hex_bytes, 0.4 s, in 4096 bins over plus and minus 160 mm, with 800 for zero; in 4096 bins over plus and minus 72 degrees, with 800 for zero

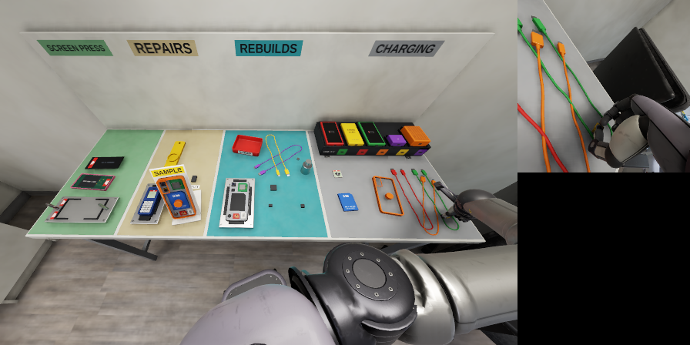R 685 607 229, 0 100 0, 99 0 13, 3, tips 15 27 91, 16 49 91, 5 37 54, -8 35 49. Base. Head -21 55. Camera 627, 0 82 57, 100 0 0

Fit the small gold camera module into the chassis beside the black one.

8018017C8800800800FFF800800800800800800800800800800800800800800800800800
